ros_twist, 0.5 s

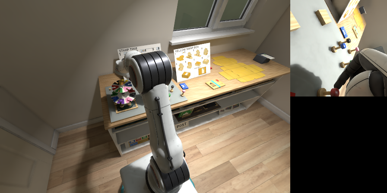R 521 -153 79, -42 -1 -91, 2 -100 0, 8, tips 21 44 177, 22 85 179, 9 62 106, -14 57 94, -31 56 85. Camera 14 121 688, 62 -31 -72, -44 -90 0

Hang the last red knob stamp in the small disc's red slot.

twist: {linear: {x: -0.001, y: 0.004, z: 0.029}, angular: {x: 0.00, y: 0.00, z: 0.02}}
gripper: {position: 0.000}
thumb: {thumb_x: 0.004, thumb_y: 0.030, thumb_z: -0.011}
index: {index_x: 0.005, index_y: -0.028, index_z: -0.012}
middle: {middle_x: 0.000, middle_y: 0.000, middle_z: -0.014}
ring: {ring_x: 0.000, ring_y: -0.001, ring_z: -0.010}
little: {little_x: 0.003, little_y: 0.002, little_z: -0.011}
